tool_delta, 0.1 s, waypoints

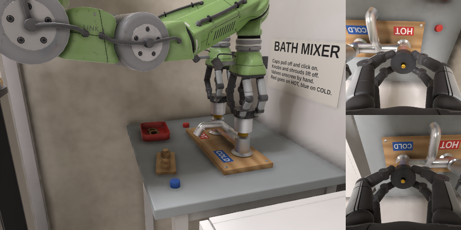R 178 205 669, 0 100 0, -26 0 97, 30, tips 19 -23 145, 18 23 145, -18 24 145, -18 -24 146. L 137 206 823, 0 100 0, -26 0 97, 30, tips 19 23 145, 18 -23 145, -18 -24 145, -18 23 145. Base. Camera 341, -1 30 95, 100 2 0

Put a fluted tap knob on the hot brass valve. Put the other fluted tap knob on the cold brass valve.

R501500501500500501508t500495500i500504500m500504501r500495500 L501500501500500501509t500505500i500495500m500495500r500505500 B500500500
